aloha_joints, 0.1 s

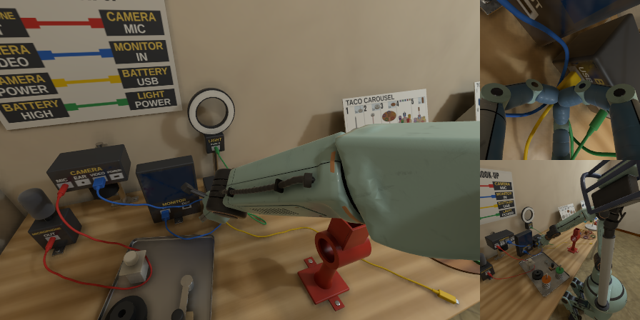R joints -20 -4 120 -52 20 129, 516 114 39, 62 0 -78, 32 -91 26, 1, tips 0 -9 133, 5 3 131, -8 6 134. Torso joints 25. Base. Camera 106 182 487, 78 -26 -56, -32 -95 0
[-0.344, -0.063, 2.097, -0.914, 0.347, 2.243, 0.01, 0.000, -0.009, 0.133, 0.005, 0.003, 0.131, -0.008, 0.006, 0.134, 0.025, 0.000, 0.000, 0.000]

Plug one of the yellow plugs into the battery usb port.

[-0.342, -0.067, 2.098, -0.907, 0.348, 2.236, 0.13, 0.000, -0.018, 0.132, 0.016, 0.009, 0.132, -0.016, 0.009, 0.132, 0.025, 0.000, 0.000, 0.000]
